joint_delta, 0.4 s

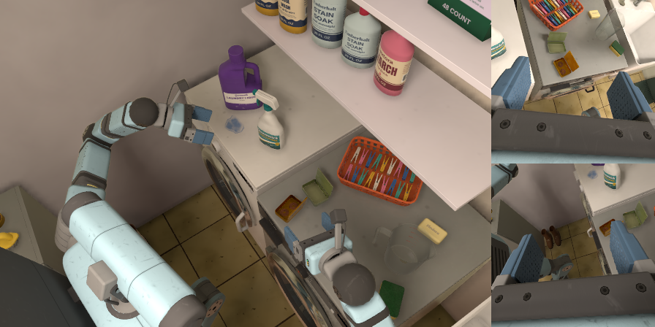R joints 62 46 -27 129 -79 66 10, 443 -155 446, 23 90 -38, 94 -30 -15, 82. L joints 54 58 -18 136 -102 74 40, 474 259 417, 67 -57 -47, -53 -81 24, 94. Torso joints 288. Camera 172 -400 1275, 29 47 -83, 75 -65 -11

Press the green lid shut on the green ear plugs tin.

R460459416445422497407500 L525402389394476531492500
